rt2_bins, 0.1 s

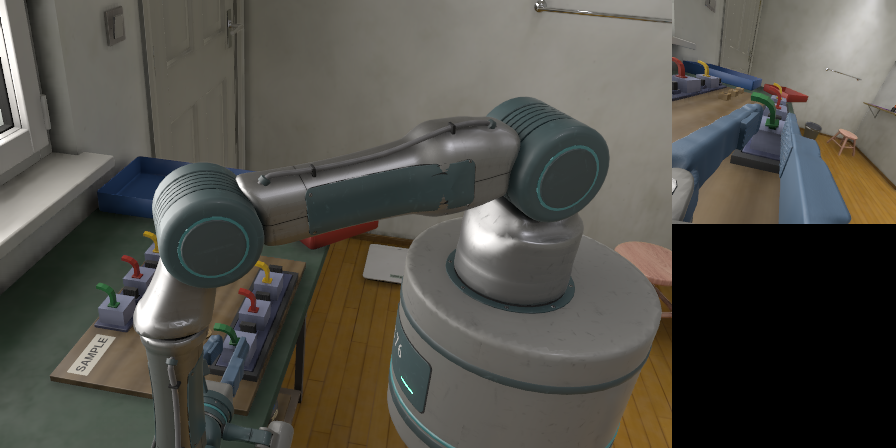R 393 -174 80, -36 -93 1, -93 36 -1, 28. Base. Camera 436 630 777, -21 -85 -49, -98 20 7

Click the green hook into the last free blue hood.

0 130 134 128 128 128 128 177 128 128 128
